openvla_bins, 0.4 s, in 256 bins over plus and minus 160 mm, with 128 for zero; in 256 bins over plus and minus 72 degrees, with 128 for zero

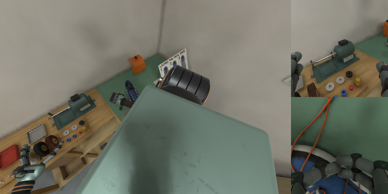R -166 52 927, 22 18 96, -96 -11 24, 0, tips 0 -7 129, 12 3 130, -12 4 131. L -538 260 514, -20 -71 68, 97 -2 26, 126, tips 0 75 145, 12 -74 147, -12 -74 147. Base. Head -62 57. Camera 1649, 0 -54 -84

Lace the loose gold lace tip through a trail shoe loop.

127 129 128 128 128 128 1 128 128 128 128 128 128 128 128 128 128 128 128 128 128 128 255 128 128 128 128 128 128 128 128 128 128 128 128 128 128
